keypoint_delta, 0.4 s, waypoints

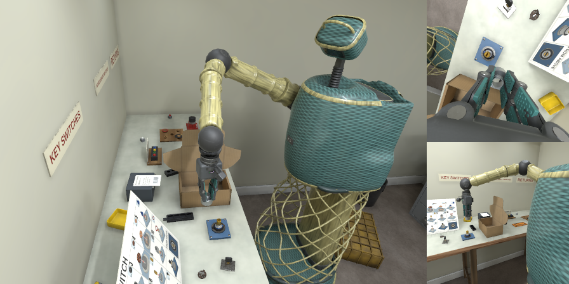R 14 670 776, 0 100 0, -95 0 -32, 22. Base. Camera 850, 3 50 86, 100 -5 0

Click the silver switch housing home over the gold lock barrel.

R549556488494501497509501502 B500500500
